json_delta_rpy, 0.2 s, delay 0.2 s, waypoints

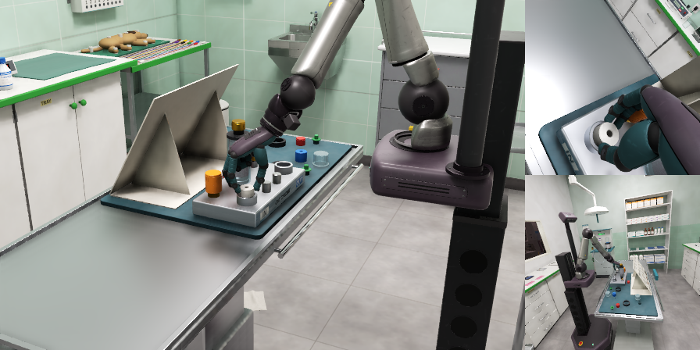R 401 261 94, -1 2 -100, 89 45 0, 26, tips 15 27 124, 23 68 126, 6 68 125, -10 43 56, -22 42 51. Base. Camera -77 1448 635, 32 -87 -37, -94 -35 0

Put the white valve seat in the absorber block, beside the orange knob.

{"arm": {"position": {"x": -0.5, "y": 0.1, "z": -4.1}, "grip": 0.13, "thumb": {"thumb_x": 1.6, "thumb_y": 13.4, "thumb_z": -3.4}, "index": {"index_x": 0.6, "index_y": -6.2, "index_z": -2.3}, "middle": {"middle_x": 0.0, "middle_y": -5.8, "middle_z": -2.0}, "ring": {"ring_x": -0.2, "ring_y": -0.2, "ring_z": -0.1}, "little": {"little_x": 0.4, "little_y": 0.0, "little_z": -0.1}}, "base": {"forward": 0.3, "left": -0.4, "turn_left": 0.0}}
